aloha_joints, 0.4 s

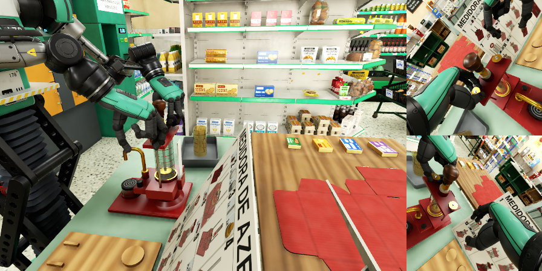R joints 61 57 -74 112 53 -54 32, 479 -139 1030, 0 1 -100, 88 48 1, 44, tips 15 17 124, 24 76 125, 6 77 125, -10 40 66, -22 39 60. L joints 31 28 -42 107 30 -74 20, 478 55 1007, 0 0 -100, -88 47 0, 10, tips 29 -33 123, 29 -57 124, 6 -58 123, -10 -43 56, -22 -42 51. Torso joints 409. Camera 691 -558 1255, -16 90 -41, 99 17 -1
[0.545, 0.492, -0.741, 1.874, 0.528, -1.294, 0.352, 0.10, 0.029, -0.033, 0.123, 0.029, -0.057, 0.124, 0.006, -0.058, 0.123, -0.010, -0.043, 0.056, -0.022, -0.042, 0.051, 1.064, 0.991, -1.300, 1.954, 0.932, -0.937, 0.551, 0.46, 0.015, 0.017, 0.124, 0.024, 0.076, 0.125, 0.006, 0.077, 0.125, -0.010, 0.040, 0.066, -0.022, 0.039, 0.060, 0.409]

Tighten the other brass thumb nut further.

[0.547, 0.494, -0.738, 1.872, 0.532, -1.293, 0.344, 0.12, 0.031, -0.031, 0.123, 0.030, -0.058, 0.123, 0.008, -0.059, 0.123, -0.010, -0.043, 0.056, -0.021, -0.041, 0.052, 1.063, 0.992, -1.300, 1.956, 0.932, -0.936, 0.551, 0.46, 0.015, 0.017, 0.124, 0.023, 0.077, 0.125, 0.007, 0.077, 0.125, -0.010, 0.040, 0.065, -0.021, 0.039, 0.060, 0.409]
